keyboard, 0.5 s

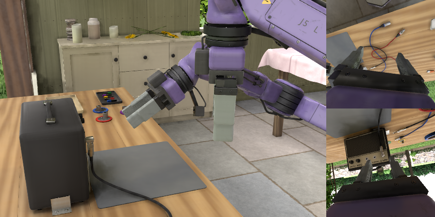R -73 285 774, -80 55 -24, 27 -3 -96, 50. L 94 209 547, 0 100 0, -13 0 -99, 94. Camera 1267, 0 33 95, 100 0 0

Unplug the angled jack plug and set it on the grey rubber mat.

R> a28 f12 s9 q2 j5
